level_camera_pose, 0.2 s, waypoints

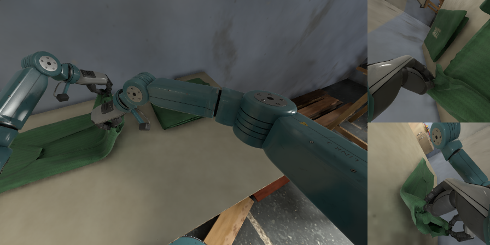R -249 383 322, -25 92 30, -95 -17 -25, 0, tips 13 42 123, 21 54 125, 4 54 124. L -339 384 509, -15 93 34, -83 6 -55, 0, tips 14 -42 122, 22 -55 125, 4 -55 125. Base. Head 0 49. Camera 514, 0 75 66, 100 0 0
R438596331475592530405483475000t500500500i500500500m500500500 L415596377485593534417506445000t500500500i500500500m500500500 B500500500 E500500

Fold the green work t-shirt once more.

R435591329472591529405479475000t507530485i497478489m501489494 L412591376485592535417507445000t506471485i498521490m500510494
